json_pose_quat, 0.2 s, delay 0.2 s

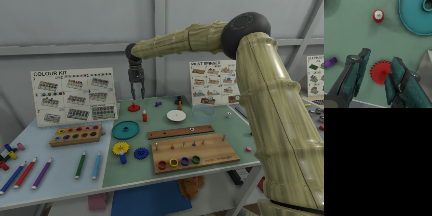R 873 -40 931, -2 0 -100, 3 100 0, 36. Base. Camera 138 -20 1305, 82 -18 -54, -21 -98 0
{"arm": {"position": [0.873, -0.040, 0.931], "rotation": [0.008, -0.015, -1.000, -0.002], "gripper": 0.036}, "base": [0.000, 0.000, 0.000]}

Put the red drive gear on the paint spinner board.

{"arm": {"position": [0.936, -0.007, 0.890], "rotation": [0.002, -0.017, -1.000, -0.004]}}
